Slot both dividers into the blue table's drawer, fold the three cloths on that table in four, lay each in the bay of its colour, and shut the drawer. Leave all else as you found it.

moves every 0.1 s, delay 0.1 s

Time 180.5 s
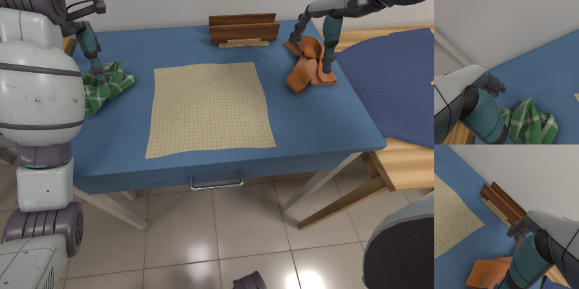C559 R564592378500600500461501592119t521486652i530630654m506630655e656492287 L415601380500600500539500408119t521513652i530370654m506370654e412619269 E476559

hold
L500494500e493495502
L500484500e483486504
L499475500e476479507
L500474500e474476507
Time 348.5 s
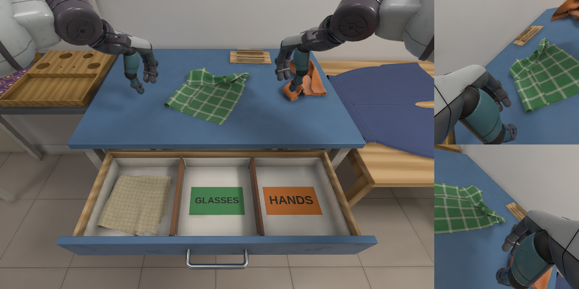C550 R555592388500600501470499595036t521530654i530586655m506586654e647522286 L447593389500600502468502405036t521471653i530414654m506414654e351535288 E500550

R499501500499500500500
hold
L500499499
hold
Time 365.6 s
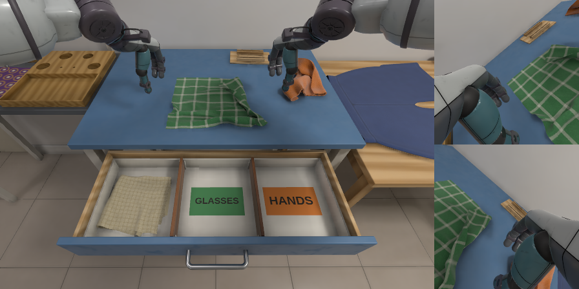C550 R551595395500600500480500598062t522517653i530599655m506599654e637509294 L451595397500600499478500402062t521483653i530401655m506400655e359525296 E500550

hold
hold
R499501500
L501501501
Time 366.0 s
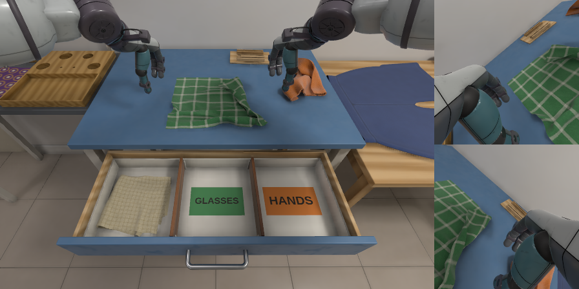C550 R551595395500600500481500598062t522517653i530599655m506599654e636509294 L451595396500600500478500402062t521483653i530401655m506400655e358525296 E500550

R500501500
hold
hold
hold
R485503503500495500500 L504503501500499500500
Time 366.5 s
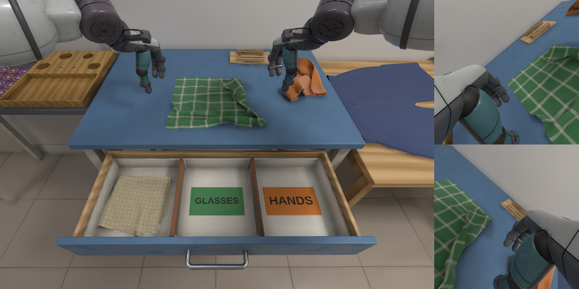C550 R551596395500600500481500598062t522517653i530599655m506599654e636509294 L451596397500600500478500402062t521483653i530401655m506400655e359525296 E500550

R470507507500489500500 L509507503500497500500
R457510510500484500500 L514511506500496501500
R454511512500482500500e473505525 L516512508500496501500
R451511512500481500500e470505526 L517511507500496500500e515501515
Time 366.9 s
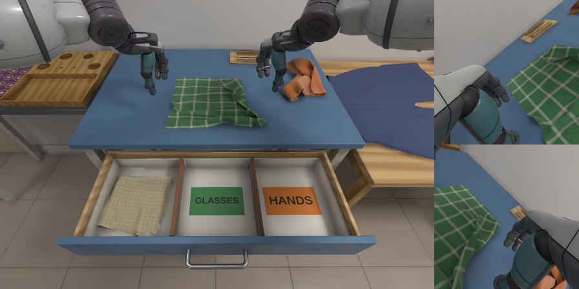C550 R541598398500600500468500595062t522517653i530599655m506599654e631511300 L455598398500600500482500402062t521483653i530401655m506400655e361526299 E500550

R451511511500481500500e469508526 L517511506500495500500
R451509510500481501500e469511525 L516509506500495500500
R452510510500481501500e469515524 L517513505500496500500
R455516510500482501500e469522524 L515517506501496500500
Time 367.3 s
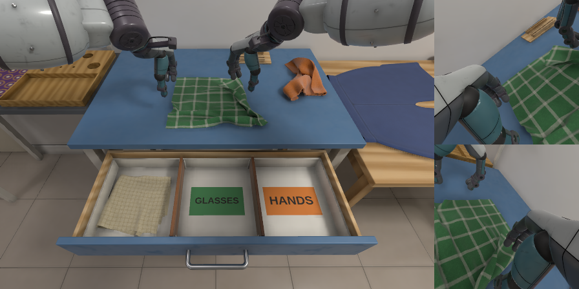C550 R521601403500600500444500583062t522517653i530599655m506599654e618513311 L462602400500600499488499401062t521483653i530401655m506400655e368526305 E500550

R459520510500484501500e472524521 L514521505501496500500
R475528506501490500500 L508527503
R490531502501496500500 L504531500
R499525500 L500525500
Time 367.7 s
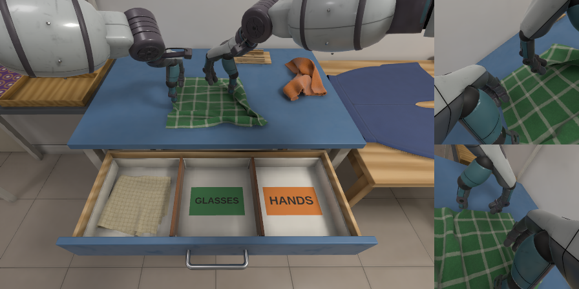C550 R506609406501600500427501568062t522517653i530599655m506599654e607522319 L467610402500600500493500400062t521483653i530401655m506400655e373530309 E500550

R500517499500500501500 L501517500500500500500
R500509500 L500508500
L500505499
R500500501
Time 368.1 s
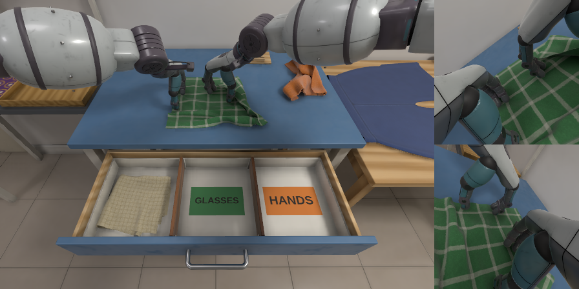C550 R505617407500600500427500568062t522517653i530599655m506599654e606527320 L467617403500600500493500400062t521483653i530401655m506401654e374534311 E500550

hold
Lm499500500
hold
Li501499500
R500500501 Lm500499501
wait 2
R500501501
Lt501501501
R506501502500502500500e503496498
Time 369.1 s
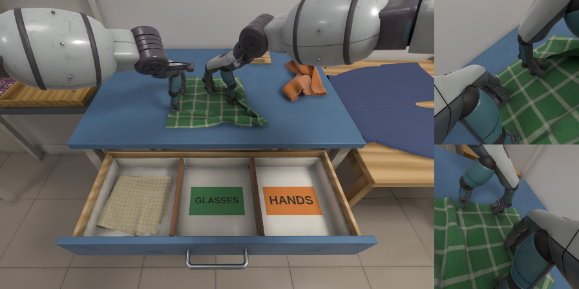C550 R505617407500600500427500568062t522517653i530599655m506599654e606527320 L467617403500600500493500400062t521483653i530401655m506401654e374534310 E500550

R516500504500507500500e508491495 Le500498500
R526500505500510500500e513490492 Lt501501500
R529500505500511500500e513491492 Li499500500m500499501
R530501505500512500500e513492492
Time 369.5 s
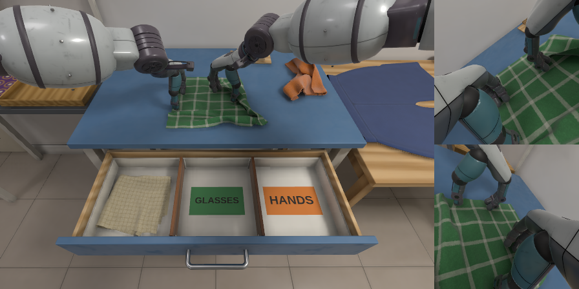C550 R511617408500600500432500574062t522517653i530599655m506599654e609524319 L467617403500600500493500400062t521483654i530400655m506401654e374533311 E500550

R529500506500512500500e513491492
R529502505500512500500e513495492
R529501505500512500500
R529500506500512500500
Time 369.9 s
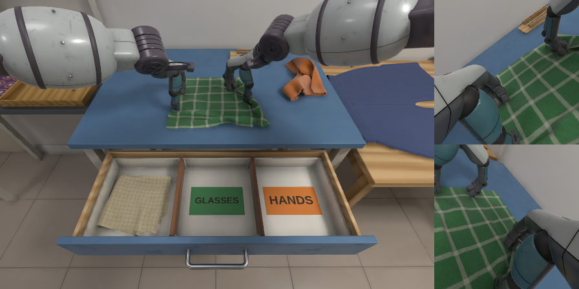C550 R523617409500600500446500584062t522517653i530599655m506599654e614521315 L467617403500600500493500400063t522484654i530400655m506401655e374533311 E500550

R530501506500513499500
R529501506500513499500e510497493 Lt500500499
R529501506500512499500e510495492
R528501506500512500500e509496493
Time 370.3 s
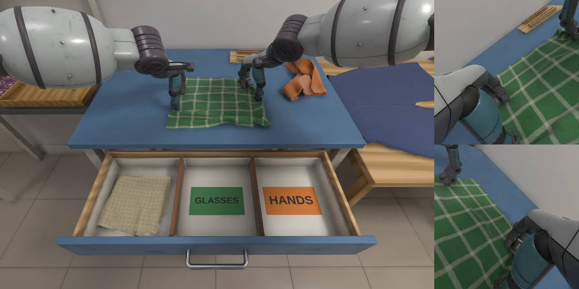C550 R535617411500600500462500592062t522517653i530599655m506599654e619521312 L467617403500600500493500400063t522484653i530400655m506401655e374533311 E500550

R529501505500512500500
R528496505501512500500 Lm501498501
R525491504500510499500 Lt500500501
R518481499500507499500
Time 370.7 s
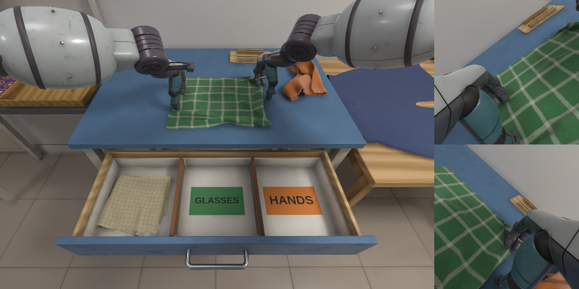C550 R547617413499600500478500598062t522517653i530599655m506599654e624520308 L467617403500600501493501400063t522484653i529401655m506401654e374533310 E500550

R511471494e511485488 Li501501500
R505466484500500500500e514481484
R501464475500498500500e516479481 Lm500498501
R499468470
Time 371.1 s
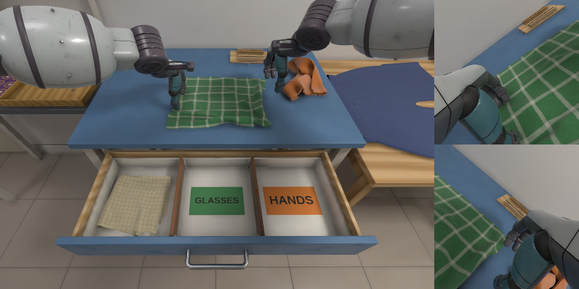C550 R552606410500600501484499599062t522517653i530599655m506599654e629515303 L467617403500600500493500400062t522483653i530401655m506401654e374533310 E500550

R498474470499498499500 Li499500500
R498483478499498499500 Lm499498501
R499492490 Lt499500500
hold
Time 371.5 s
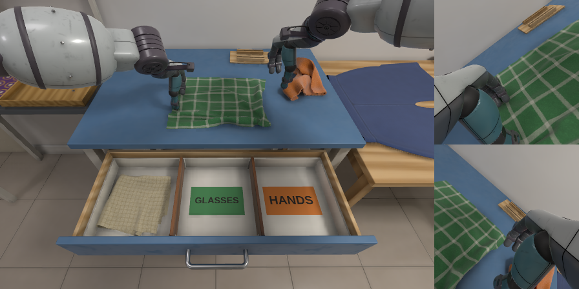C550 R552595399500600501481499598062t522517653i530599655m506599654e635510295 L467617403500600500493500400062t522483653i530401655m506400655e374533311 E500550

hold
Lm500498500
hold
hold
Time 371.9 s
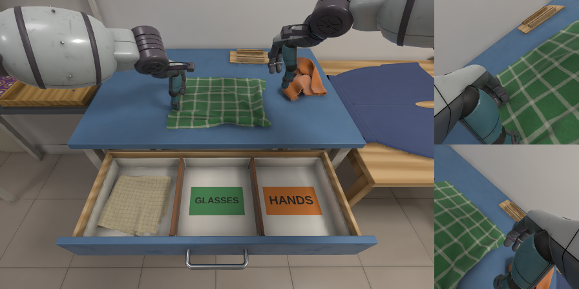C550 R551595398500600501481499598062t522517653i530599655m506599654e635509295 L467617403500600500493500400062t521483653i529401655m506400654e374533311 E500550

L497504500
L494504500m500499501
L488503500i501500500
L484503500t500500499
L482504500
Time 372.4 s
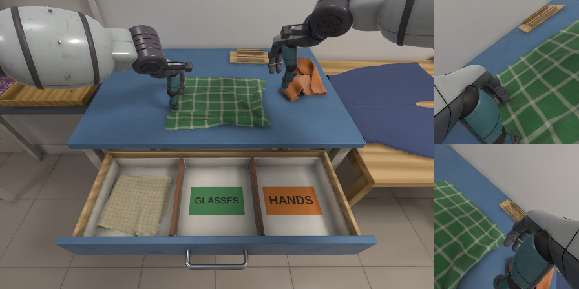C550 R551595398500600500481500598062t522517653i530599655m506599654e635509295 L465617403500600500493500400062t521483653i530401655m506400654e372533310 E500550

L483504500
L487504500m500500501
L491505500t500500501i499500500
L495505500
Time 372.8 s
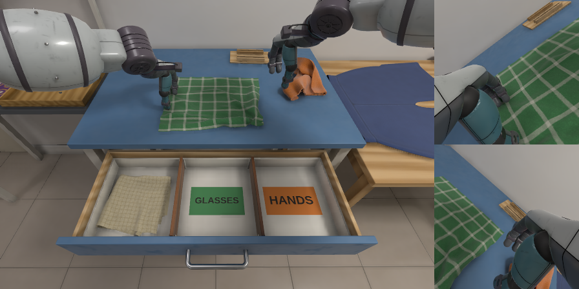C550 R551595398500600501481500598062t522517653i530599655m506599654e635509295 L459617403500600501493501400062t521483653i530401655m506400654e369534307 E500550

L497505499
hold
hold
Lt500501500
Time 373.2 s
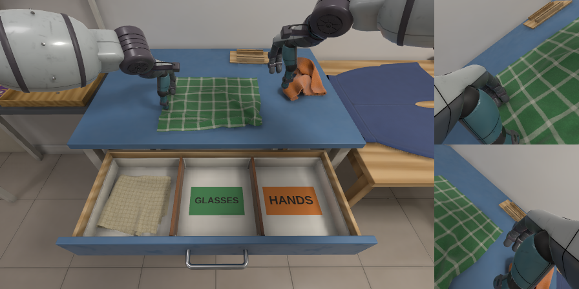C550 R551595398500600501481500598062t522517653i530599655m506599654e635509295 L458617403500600500493500400062t521483653i529401655m506401655e368534306 E500550

hold
hold
R489507501500503500500
R478515502500507500500e484502516
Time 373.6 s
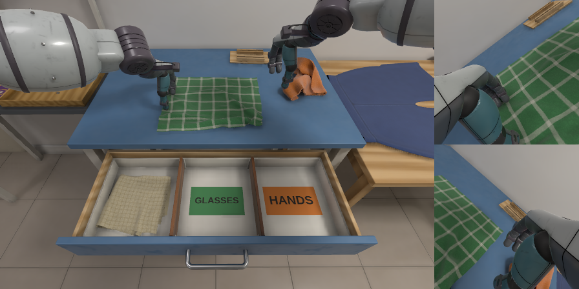C550 R551595398500600501481500598062t522517653i530599655m506599654e635509295 L458617403500600500493500400062t521483653i529401655m506401655e368534306 E500550

R467524502500510500500e474504525 Lm499499500
R463529503500511500500e471506527 L498505500
R467532502500509500500e471509526
R476534501500507500500 Le500498500
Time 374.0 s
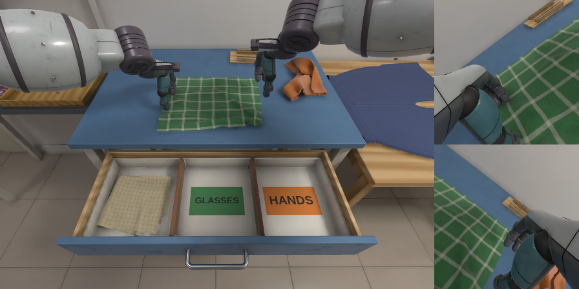C550 R538604399500600500495500600062t522517653i530599655m506599654e627511304 L458617403500600500493500400062t522483653i529401654m506400654e368534306 E500550

R487532501501504500500 Lt499501499i501500500
R495529501
R500522501
R500515501
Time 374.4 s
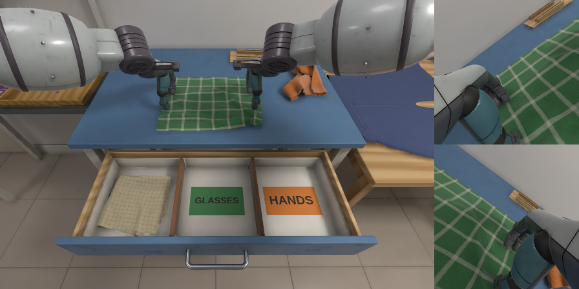C550 R534617399500600500500500600062t522517653i530599655m506599654e620517310 L458617403500600500493500400063t521484653i530401654m505401654e368533306 E500550

R500508500 Lm500499501
hold
Lt500499500i500499500m500500501
Lt500499501
Rt500503500i500498500m500499500 Lt500498501i500501500m500501501
R500505501500500500500t500507500i500495500m500495500 L499505500t500495500i500505500m500505500
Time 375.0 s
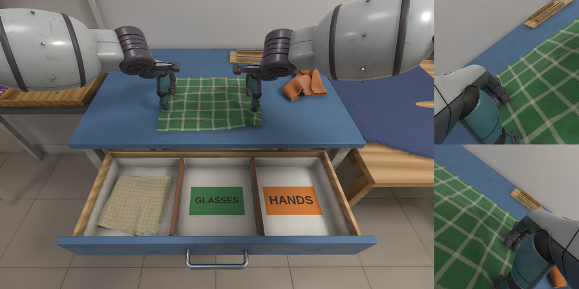C550 R534618399500600500500500600061t521517653i530599655m506599654e620519311 L458617403500600501493501400063t521484653i530401654m506400654e368533306 E500550

Rt500510500i500491500m500492500 Lt500491500i500509500m500508500
Rt500512500i500489500m500490500 Lt500489500i500511500m500511500
Rt500511500i500489500m500489500 L500506501500500500500t500489500i500511500m500511500
Rt501510500i500489500m500489500 L500506501t500490500i500511500m500511500
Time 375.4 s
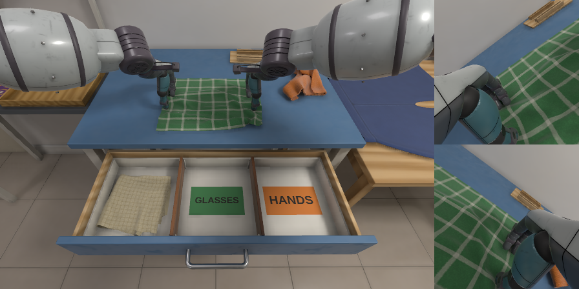C550 R534618399500600500500500600042t521526653i530587655m506588654e620519311 L458617403500600500493500400042t521475653i530413655m506412654e368533307 E500550

Rt501511500i500493500m500489500 Lt501490500i500507500m500511500
Rt501511500i500495500m500496500 L499506501t501489500i500505500m500505500
Rt501501500i500499500 Lt501500500i500501500m500499500
Rt501513497i500490498m500496499 Lt502488497i500510498m500504499
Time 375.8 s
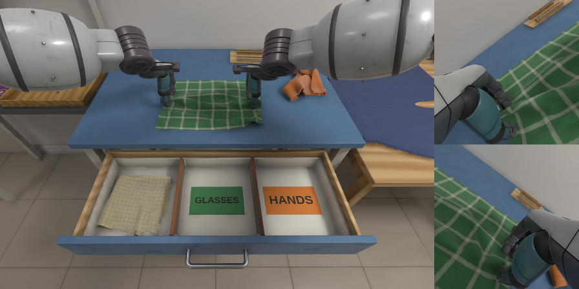C550 R534618399500600500500500600027t521532654i530580655m506579654e620519311 L458617403500600500493500400025t521466654i530421655m506421654e368533307 E500550

Rt503526492i500481494m501490497 Lt503475492i499518494m500510497
Rt504536487i499477491m501488495 Lt504467488i499522492m501513496
Rt503525491i499485494m500491497 Lt503477491m501509497
Rt502514495i500490497m500496500 Lt502484494i500511496m500505499
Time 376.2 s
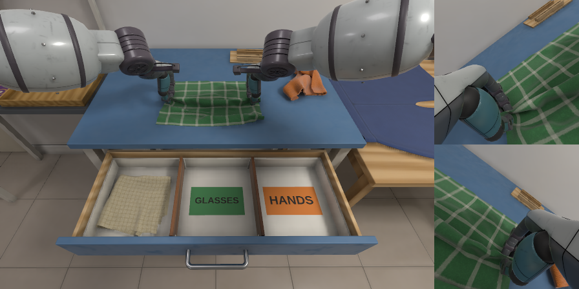C550 R534619399500600500500500600000t522548649i529567651m506570651e620519311 L458618402500600500493500400001t522452650i529432652m506429652e368533306 E500550

Rt501510497i500492498m500498501 Lt501489497i500509498m500503500
Rt501506499i500494499 Lt501493499i500507499m500502501
Rt500503500i500496500m500499501 Lt500497500i500505500m500501501
Rt500500501i500497500m500500501 Lt500498500i500503499
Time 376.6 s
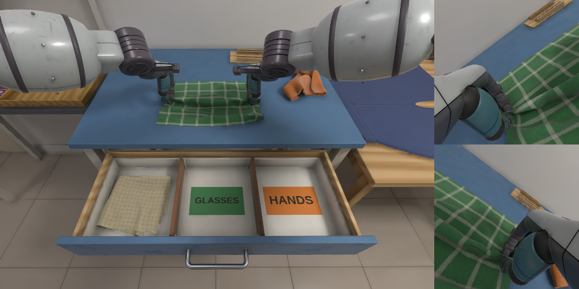C550 R534619399500600500500500600000t522548651i529567653m506569653e620519311 L458617403500600501493501400001t522453651i529432653m506431653e368533306 E500550

Rt500506499i500494499m500498500 Lt500493498i500506498m500503499
Rt501510497i500492497m500496499 Lt501489497i500508497m500504499
R500503500t501511497i500491497 L499503500
R500502500m500496499 L499502500i500509497
R500501500t501512496 L500501501t501489497i500510497m500504499
Ri499490497m500496499
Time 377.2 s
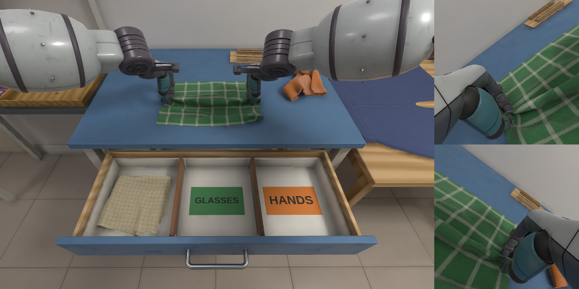C550 R534619399500600500500500600000t523547652i530567654m506567653e620519311 L458617403500600501493501400000t523453651i529432653m506432653e368533306 E500550

R500496500e498493500 L500496500t501488496
R499487500t501513496 L501487500i500511496m500504498
R498478500i500489496m500496499 L502478500
R498476499t501514496 L503475499t500487495
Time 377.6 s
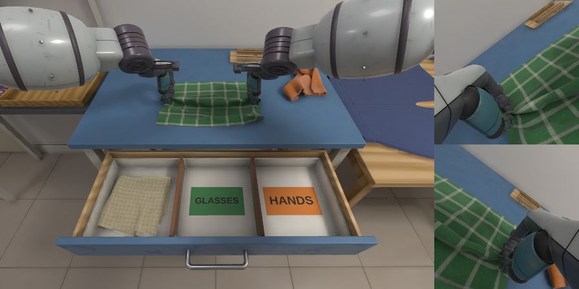C550 R534617399500600500500500600000t522547652i529566654m506565653e620517310 L458615402500600500493500400000t523453652i530433654m506433654e368532305 E500550

R498480500 L502480499
R498490500t501514495i499488496m500496498 L501490500
Rt501514495
R500501501t501515495 Lt500486496
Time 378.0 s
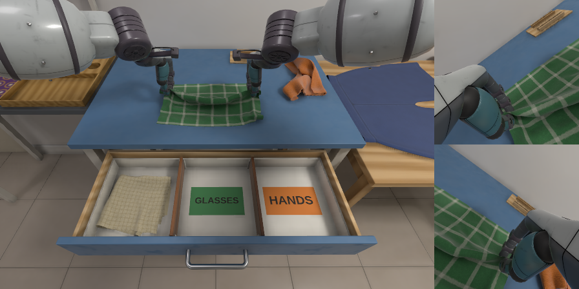C550 R533609399500600500500500600000t522548652i530566655m506564654e620514310 L459607403500600501493501400000t523454652i531433654m506433653e368530305 E500550

Ri499488495
Rm501496498
Ri499487495 Lm501505498
Li499511496
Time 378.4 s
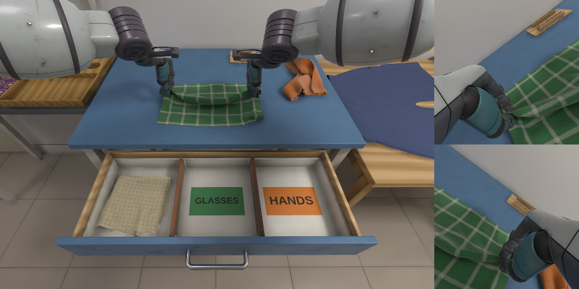C550 R533609399500600500500500600000t522547652i530566655m505564653e620514309 L459608402500600500493500400000t523453652i531433654m506433653e368530305 E500550

hold
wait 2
R501493498 L501493498t500485495e501492500
R501484497 L501484496
R502473495500499500500e505484492 L502473494
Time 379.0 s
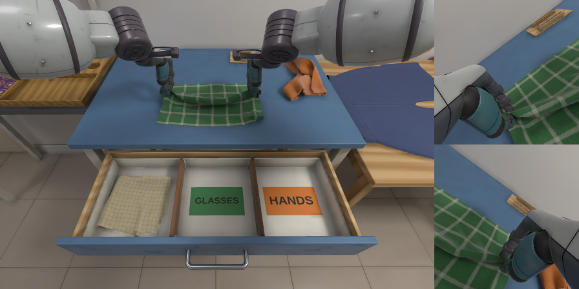C550 R533609399500600500500500600000t522547652i529566655m506564653e621514309 L459607402500600500493500400000t523453652i530433654m506434653e368529305 E500550

R504467493e506482490 L503467491i499512496
R505459489500499500500e510477485 L504459486499499500500
R505454484500499500500 L504454481
R504456476 L504455474m500505499e492479488
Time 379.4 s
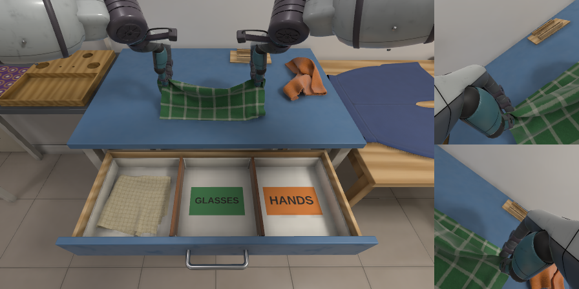C550 R534595396500600500499500600000t522547652i529566655m506564653e624506304 L460594398500600500493500400000t523454653i530434655m506434653e366522303 E500550

R505462469499499499500 L505461467e490481486
R504470462 L504470460e487484483
R504477457499499500500 L504478454t501483495i499512496e486488482
R504486451e525508478 L504486449e485492482
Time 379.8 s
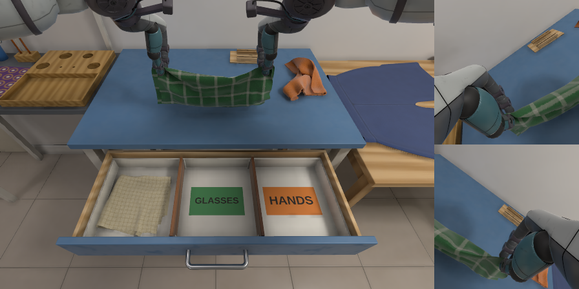C550 R536579384500600501497499600000t522547652i529566655m506564653e630499296 L462578386500600501494501400000t523454653i530434655m506435654e362515297 E500550

R504491448 L504490447i499512495e486495482
R504498446 L503495446t501482494i499513495m500506498e486498482
R503502446 L503500446e486500483
R502509450 L502509450e490502487
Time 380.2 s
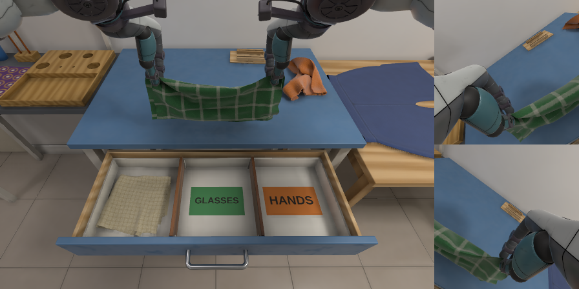C550 R537575363500600501496499600000t522547652i529566655m506564653e640501286 L463573364500600501494501400000t523454653i529434655m506435654e355513289 E500550

R502517458 L502517458i500514495e493503491
R502525472 L502524472t501481494
R502528488 L502528487
R501529507500500500500 L501530506m501506497
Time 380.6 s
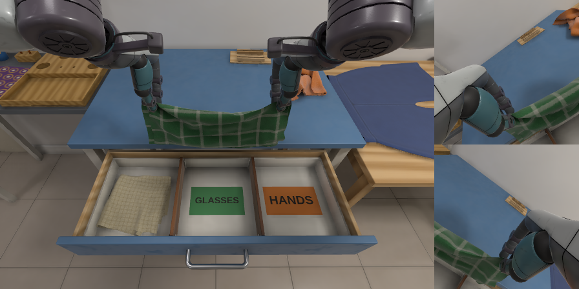C550 R537581346500600501497499600000t522547652i529566655m506564653e645504281 L464579347500600501494501400000t523455654i530435655m506436654e351515285 E500550

R499529522 L500529521500500500500i499514495
R499524536502500500500e491511517 L499525536502500500500e509510512
R499519545504500500500e489509517 L500520545504500500500t500480493e509508516
R500516550506500500500e489511517 L500517550506500500500e510509517
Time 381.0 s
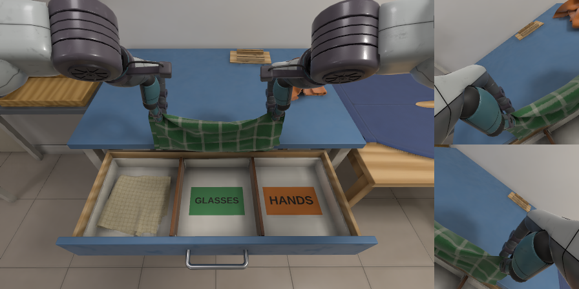C550 R538592353500600501497499600000t522547652i529566655m506564653e643509286 L464590354500600501494501400000t523455654i531435655m506436654e353520289 E500550

R500517551508499500500e489512517 L500517551508500500500e510512516
R500518551510500500500e489514517 L500519551510500500500e510516513
R499520550512500501500e489518517 L500520550512500499500e510517514
R499521549513500501500e489522517 L499522549513500499500e509519513
